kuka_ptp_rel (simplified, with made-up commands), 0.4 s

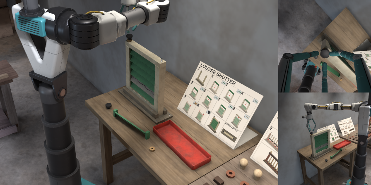R joints 86 18 -81 86 86 -98 166, 625 -6 415, 0 -1 -100, -15 -99 1, 35, tips 0 -26 198, 20 11 198, -20 12 198. Torso joints 512. Base. Camera -870 -965 1206, 71 42 -56, 52 -86 0

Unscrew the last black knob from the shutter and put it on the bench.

PTP_REL {A1 -1.84, A2 0.43, A3 -1.60, A4 0.38, A5 -1.66, A6 2.52, A7 -0.07}
GRIP(45.6)
SET_thumb({thumb_x 0.0, thumb_y -3.0, thumb_z 1.1})
SET_index({index_x 6.2, index_y 3.8, index_z 2.0})
SET_middle({middle_x -6.3, middle_y 3.5, middle_z 2.0})
SET_torso({t1 2.3})
